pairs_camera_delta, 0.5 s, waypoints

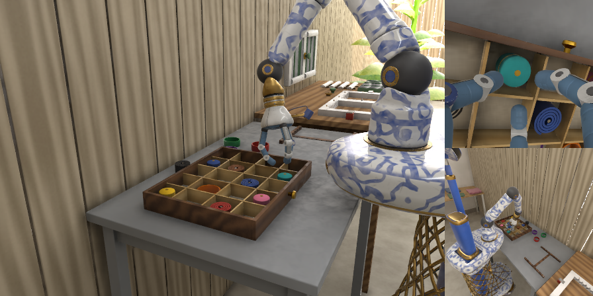R 169 31 1058, 13 99 -4, -70 6 -72, 37, tips 0 -26 147, 23 13 147, -23 13 147. Base. Camera 458, -2 -95 -32

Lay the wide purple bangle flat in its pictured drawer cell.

position x=-53 y=-42 z=+115 rotation rx=+9.4 ry=+11.8 rz=+5.7 grip=-18 thumb thumb_x=+0 thumb_y=+10 thumb_z=-2 index index_x=-10 index_y=-6 index_z=-2 middle middle_x=+10 middle_y=-6 middle_z=-2 | base forward=+0 left=+0 turn_left=+0.0
